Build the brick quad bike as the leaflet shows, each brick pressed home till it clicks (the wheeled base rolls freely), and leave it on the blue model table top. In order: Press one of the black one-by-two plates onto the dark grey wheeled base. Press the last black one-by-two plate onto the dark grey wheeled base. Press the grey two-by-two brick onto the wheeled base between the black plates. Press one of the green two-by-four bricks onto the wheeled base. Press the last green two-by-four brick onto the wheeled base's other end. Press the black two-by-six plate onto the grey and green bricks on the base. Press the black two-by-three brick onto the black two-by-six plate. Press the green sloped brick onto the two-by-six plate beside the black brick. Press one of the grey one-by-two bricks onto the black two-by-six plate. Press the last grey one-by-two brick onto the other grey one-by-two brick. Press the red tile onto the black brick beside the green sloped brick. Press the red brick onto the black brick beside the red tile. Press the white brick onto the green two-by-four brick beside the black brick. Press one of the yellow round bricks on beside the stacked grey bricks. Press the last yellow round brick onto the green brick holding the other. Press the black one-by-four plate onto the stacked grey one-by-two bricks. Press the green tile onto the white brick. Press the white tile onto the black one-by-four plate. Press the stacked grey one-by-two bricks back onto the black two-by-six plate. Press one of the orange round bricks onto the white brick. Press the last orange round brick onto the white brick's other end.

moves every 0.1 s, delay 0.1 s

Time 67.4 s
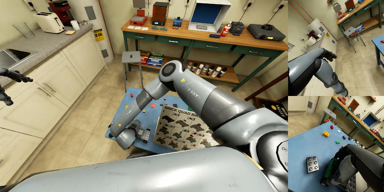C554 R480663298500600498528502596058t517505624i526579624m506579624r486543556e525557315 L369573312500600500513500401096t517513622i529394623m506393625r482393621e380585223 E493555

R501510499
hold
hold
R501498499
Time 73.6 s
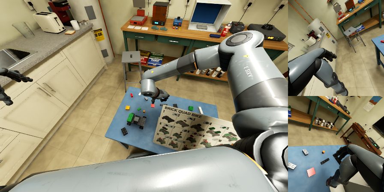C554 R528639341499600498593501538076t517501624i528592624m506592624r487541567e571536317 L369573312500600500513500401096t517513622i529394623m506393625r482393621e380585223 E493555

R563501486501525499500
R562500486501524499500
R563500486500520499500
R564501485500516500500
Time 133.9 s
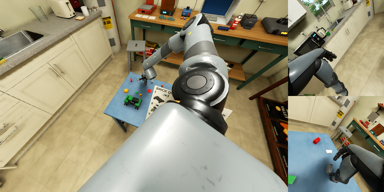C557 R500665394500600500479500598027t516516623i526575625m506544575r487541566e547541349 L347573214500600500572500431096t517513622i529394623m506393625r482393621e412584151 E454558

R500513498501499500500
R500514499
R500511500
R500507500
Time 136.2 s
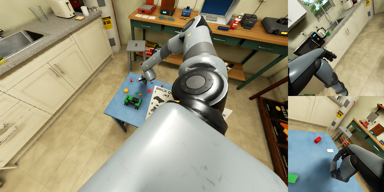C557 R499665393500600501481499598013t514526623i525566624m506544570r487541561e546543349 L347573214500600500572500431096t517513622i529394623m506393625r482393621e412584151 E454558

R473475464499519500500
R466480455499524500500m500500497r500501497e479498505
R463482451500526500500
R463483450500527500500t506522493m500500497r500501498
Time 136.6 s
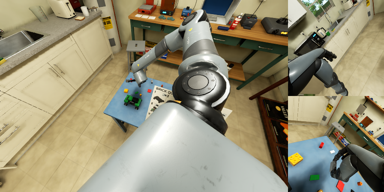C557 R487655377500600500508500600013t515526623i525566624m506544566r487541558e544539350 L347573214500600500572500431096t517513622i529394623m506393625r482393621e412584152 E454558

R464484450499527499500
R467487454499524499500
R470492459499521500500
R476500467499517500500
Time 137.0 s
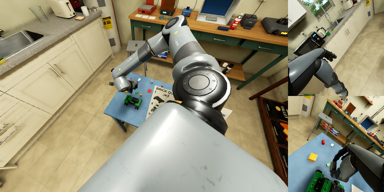C557 R473648357500600500544500590013t515526623i525567624m506544564r487542557e529543352 L347573214500600500572500431096t517513622i529394623m506393625r482393621e412584152 E454558

R483510477500511500500
R491514487500505500500
R497512494
R499508499
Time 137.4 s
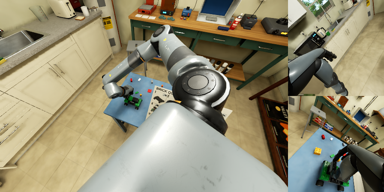C557 R467652349500600500556500583013t515526623i525567624m506544564r487542557e518550351 L347573214500600500572500431096t517513622i529394623m506393625r482393621e413584151 E454558

R500505500
R500503500
hold
hold
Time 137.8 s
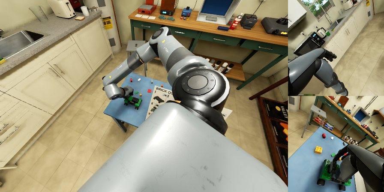C557 R467654349500600500556500583013t515526623i525567624m506544564r487542557e517551350 L347573214500600500572500431096t517513622i529394623m506393625r482393621e412584151 E454558

Rt507522493m500501499r500501499
hold
hold
hold
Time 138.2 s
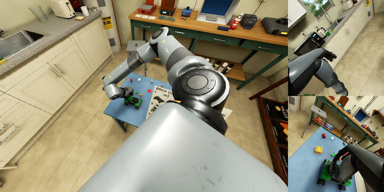C557 R467654349500600500556500583014t517526623i525567624m506545563r486543556e517551350 L347573214500600500572500431096t517513622i529394623m506393625r482393621e412584151 E454558

hold
R502502499500503500500
R503504499500505500500
R503503499
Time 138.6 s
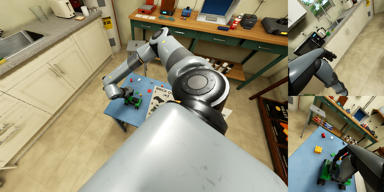C557 R467654348500600500558500581014t518526623i525567624m506545563r486543556e517552350 L347573214500600500572500431096t517513622i529394623m506393625r482393621e412584152 E454558

R501501499500501500500
R501501500
R500502500
R500502500t503522493
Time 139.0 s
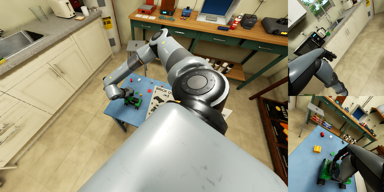C557 R468655348500600500560500580014t518526623i525567624m506545563r486543556e517553350 L347573214500600500572500431096t517513622i529394623m506393625r482393621e412584151 E454558

R500502500
R500502500
R500502500
hold
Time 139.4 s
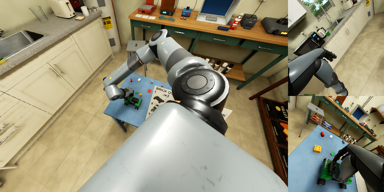C557 R467656348500600500560500580014t516526623i525567624m506545563r486543556e517553350 L347573214500600500572500431096t517513622i529394623m506393625r482393621e412584151 E454558

hold
hold
R500502500
R500503500
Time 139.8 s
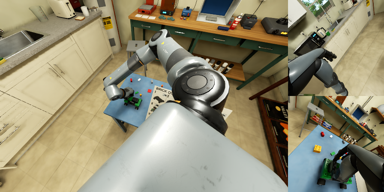C557 R467656348500600500560500580014t516526623i525567624m506545563r486543556e517553350 L347573214500600500572500431096t517513622i529394623m506393625r482393621e412584152 E454558

R501505500
R501507500
R500507500
R501506500t506522493
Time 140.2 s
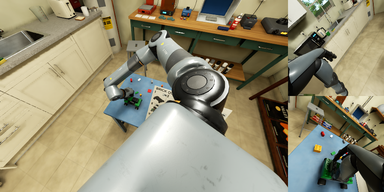C557 R467657349500600501560500580014t516526623i525566624m506545563r486543556e516554350 L347573214500600500572500431096t517513622i529394623m506393625r482393621e412584152 E454558

hold
R501506500
hold
hold
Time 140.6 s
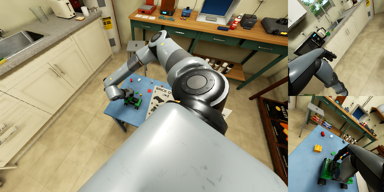C557 R467657349500600501560499580014t516526623i525566624m506545563r486543556e516554350 L347573214500600500572500431096t517513622i529394623m506393625r482393621e412584152 E454558

R501502500t504514497i499486496
R501499500t501502500i500498500
R501499500t500499500i500501500
R500498500t500499500i500501500
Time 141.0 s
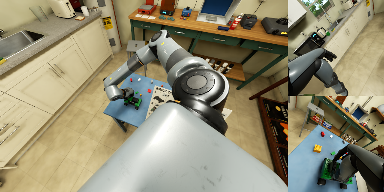C557 R468657348500600500560500580016t516524623i525567625m506545563r486543556e516554350 L347573214500600500572500431096t517513622i529394623m506393625r482393621e412584151 E454558

R500492500t500499500i500502500
R501485501t500498500i500502500
R507479507t501493500i501507500m500499503r500499503
R514478514500498500500t501494500i501506500m500499507r500498506
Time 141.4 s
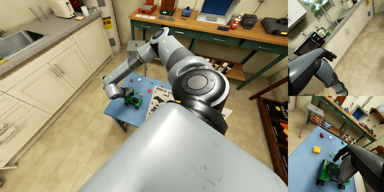C557 R468654349500600500560500580018t516523623i526569625m506545563r486543556e518552350 L347573214500600500572500431096t517513622i529394623m506393625r482393621e412584152 E454558

R527489528500494499500m500499509r500497507
R538501540500491499500r500498506
R544509545500490500500m500500505r500500505e539484499
R544511546500489500500
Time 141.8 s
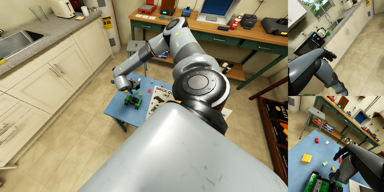C557 R481649362501600500552499585026t517517623i526575625m506543572r487540564e530544352 L347573214500600500572500431096t517513622i529394623m506393625r482393621e412584152 E454558

R543511546500489500500
R544511545500489500500r500500501
R544511545500489500500m500500501
R543511545500490500500
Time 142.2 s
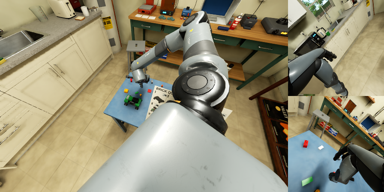C557 R500655381501600500537500593026t517517623i526575625m506543574r487540566e545539350 L347573214500600500572500431096t517513622i529394623m506393625r482393621e413584152 E454558

R539511541501491500500
R533511535501492501500
R525512526500494501500
R518512518500497500500
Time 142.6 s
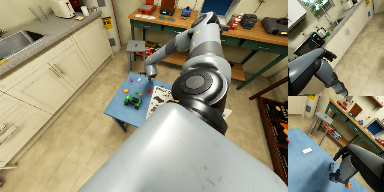C557 R515660398500600500525500597026t517517623i526575625m506543575r487540567e553539347 L347573214500600500572500431096t517513622i529394623m506393625r482393621e412584151 E454558

R510511510
R504510504
R500507501
R500504500
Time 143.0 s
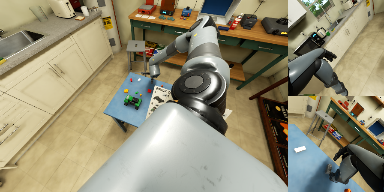C557 R519664402500600500523500597026t517517623i526575625m506543575r487540567e553542347 L347573214500600500572500431096t517513622i529394623m506393625r482393621e412584151 E454558

R500502500
hold
hold
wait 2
R499507499500499500500e494502503
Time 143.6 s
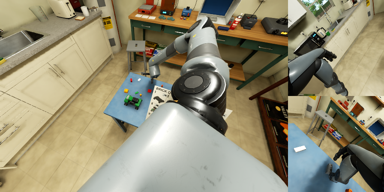C557 R519665402500600500523500597026t517517623i526575625m506543575r487540567e552543348 L347573214500600500572500431096t517513622i529394623m506393625r482393621e412584151 E454558

R499513499
R499514499500499500500
R500511500
R500507500
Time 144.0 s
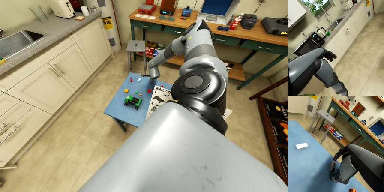C557 R519670401500600500522500598026t517517623i526575625m506543575r487540567e549545348 L347573214500600500572500431096t517513622i529394623m506393625r482393621e412584151 E454558

R500504500
hold
hold
hold
Rt500505500i499496500
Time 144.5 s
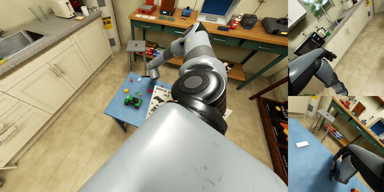C557 R519671401500600500522500598026t517517623i526575625m506543575r487540567e548547349 L347573214500600500572500431096t517513622i529394623m506393625r482393621e412584151 E454558

hold
Ri500496500
Rt500503500i500496500
Rt500503500i500496500
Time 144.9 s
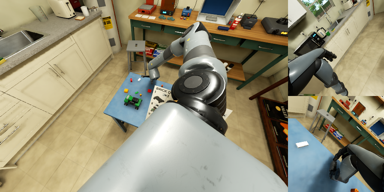C557 R519671401500600500522500598020t517521623i526571625m506543575r487540567e548547349 L347573214500600500572500431096t517513622i529394623m506393625r482393621e412584151 E454558

Ri500496500
Rt500503500i500496500
hold
Rt501511498i499489497m500500498r500500498
Rt502520495i498481493m500500497r500500497
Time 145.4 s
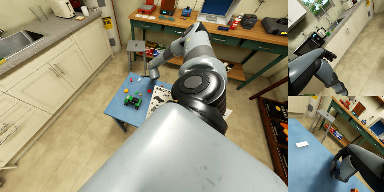C557 R519671401500600500522500598016t517523623i525568625m506543575r487540567e548547349 L347573214500600500572500431096t517513622i529394623m506393625r482393621e412584151 E454558

R500496500t502522494i498479492
R500488500t503523493i498478492m500500497r500500497
R496479496500501500500t505523493m500500497r500500497
R490473489500502501500m500500497
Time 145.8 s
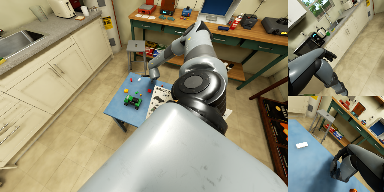C557 R519669401500600500522500598013t514525623i525566624m506544572r487540563e549545348 L347573214500600500572500431096t517513622i529394623m506393625r482393621e412584151 E454558

R479474477500504500500t506522494m500500497r500500497
R467478466500507500500
R460482458500509500500m500500497r500501497
R457485455500510500500
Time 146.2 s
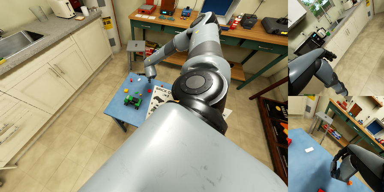C557 R510658393500600500528500596013t515525623i525566624m506544568r487540560e552539348 L347573214500600500572500431096t517513622i529394623m506393625r482393621e412584152 E454558

R456486454499510500500m500500497r500501498e475502507
R456486454499510500500e468504508
R457486455500509499500e465507507
R457486454500509499500t506522494m500501499r500501499e463508505
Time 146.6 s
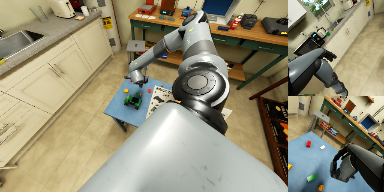C557 R492652374499600500542500591013t515525623i525566624m506544565r487542557e543540350 L347573214500600500572500431096t517513622i529394623m506393625r482393621e412584151 E454558

R460488458499509500500
R464490463499508500500
R471495469499506500500
R477500475500504500500
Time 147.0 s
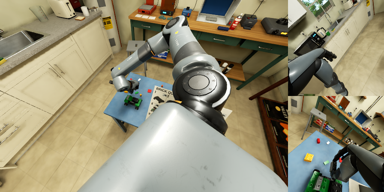C557 R475647356500600500553500585014t515525623i525566624m506545564r486542556e528544352 L347573214500600500572500431096t517513622i529394623m506393625r482393621e413584152 E454558

R485504484500503500500
R493507493
R498507498
R500506500
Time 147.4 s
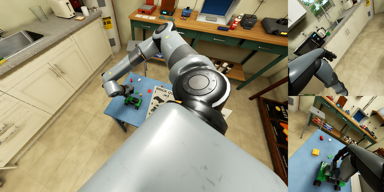C557 R468647349500600500557500582014t515525623i525566624m506545564r486542556e520548351 L347573214500600500572500431096t517513622i529394623m506393625r482393621e413584152 E454558

R501504500
hold
hold
hold
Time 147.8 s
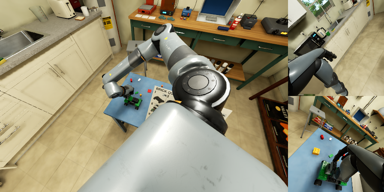C557 R468650348500600500557500582014t515525623i525566624m506545564r486542556e519549351 L347573214500600500572500431096t517513622i529394623m506393625r482393621e413584151 E454558

Rt506523493
hold
hold
hold
R499501501499502500500
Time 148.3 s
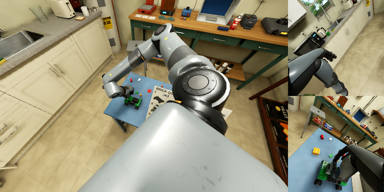C557 R468650348500600500557500582014t516525623i525566624m506545564r486542556e519549351 L347573214500600500572500431096t517513622i529394623m506393625r482393621e413584151 E454558

R498503501499504500500
R499504501
R500503501
R500502500
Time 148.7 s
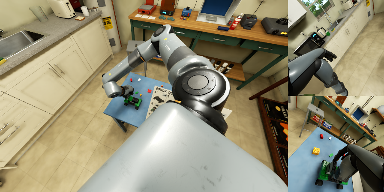C557 R467651349500600499560501580014t516525623i525566625m506545564r486542556e519550351 L347573214500600500572500431096t517513622i529394623m506393625r482393621e413584151 E454558

R500502499
R500502500
R500502500500501500500
hold
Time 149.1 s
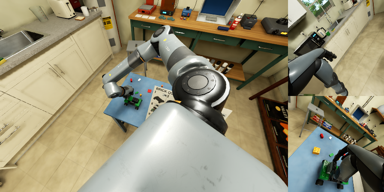C557 R467651349500600499560501580014t516525623i525566625m506545564r486542556e518550351 L347573214500600500572500431096t517513622i529394623m506393625r482393621e413584151 E454558

hold
R501503500
R501505500
R500506500
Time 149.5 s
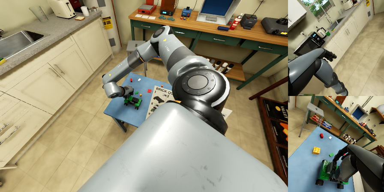C557 R467652349500600499560501580014t516525623i525566625m506545564r486542556e518551351 L347573214500600500572500431096t517513622i529394623m506393625r482393621e413584151 E454558

R500507501
hold
R501505500
hold
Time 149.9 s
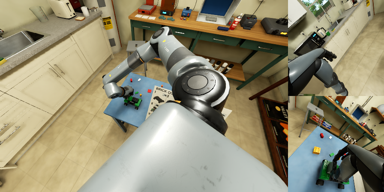C557 R467653349500600500560500580014t516525623i525566624m506545564r486542556e518551351 L347573214500600500572500431096t517513622i529394623m506393625r482393621e413584152 E454558

hold
hold
R501502500t504515496i499485495
R501499500t501504499i500496499
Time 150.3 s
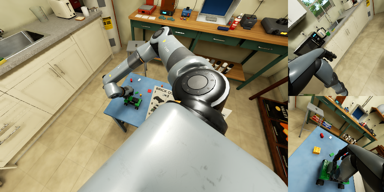C557 R467653349500600500560500580014t516525623i525566624m506545564r486542556e518551351 L347573214500600500572500431096t517513622i529394623m506393625r482393621e412584152 E454558

R500498500t500499500i500501500
R500498500t500499500i500501500
R500492500t500499500i500502500
R500486500t500498500i500502500
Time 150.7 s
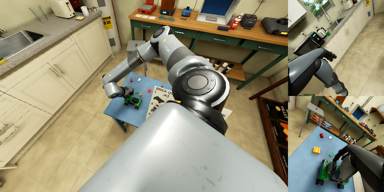C557 R468652348500600499560501580017t516523623i525569625m506545564r486542556e518551350 L347573214500600500572500431096t517513622i529394623m506393625r482393621e413584151 E454558

R500485500t501494500i501505500m500499503r500499502
R500488500t501495500m500500506r500499505
R500491501m500499507r500499505
R500493500m500500506r500499506
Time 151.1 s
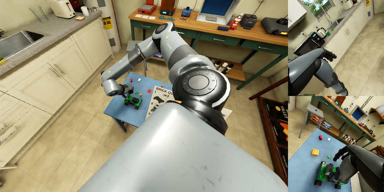C557 R467646349500600499560501580024t516519623i526573625m506544568r487541560e520547351 L347573214500600500572500431096t517513622i529394623m506393625r482393621e412584151 E454558

R500495499i500501500m500500505r500499505
Rr500499504
Rm500500502
Rr500500501
Rr500500501
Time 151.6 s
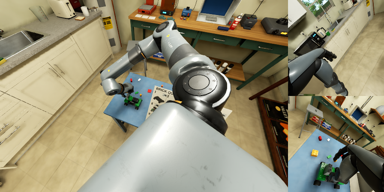C557 R467644348500600499560501580025t517518623i526574625m506544574r487540566e520546351 L347573214500600500572500431096t517513622i529394623m506393625r482393621e413584151 E454558

Rt500497501i500505501
Rt500488502i501515502
Rt500477500i502524500
Rt500474498i502523498
Rt501481497i502516497
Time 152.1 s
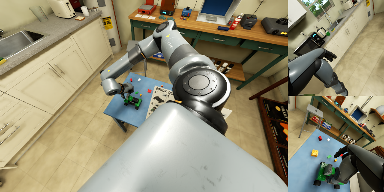C557 R467644348500600499560501580051t516502625i528594626m506544574r487540567e520546351 L347573214500600500572500431096t517513622i529394623m506393625r482393621e413584151 E454558

hold
hold
hold
R502500501t500502501i500499501
R507497504500502500500t500512502i499490501
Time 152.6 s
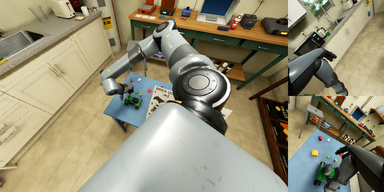C557 R467644348500600499560501580070t517488622i529605624m506544574r487540567e520546351 L347573214500600500572500431096t517513622i529394623m506393625r482393621e413584151 E454558

R514494509500506500500t500516500i499484501
R524493515500514500500t500515497i499489500
R533496520500522500500t499511491i499491494
R537498523500527500500t500512485i500490487
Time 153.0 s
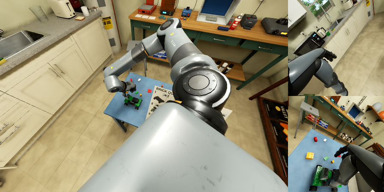C557 R472643351500600499565501576051t517501623i528592625m506544574r487540567e526544352 L347573214500600500572500431096t517513622i529394623m506393625r482393621e413584152 E454558

R538499524500529500500t500510488i499488485
R539500524500529500500t500503493i500494491
R539501523500529500500t500503498i500496496
R538504523500529500500t500501500i500499500
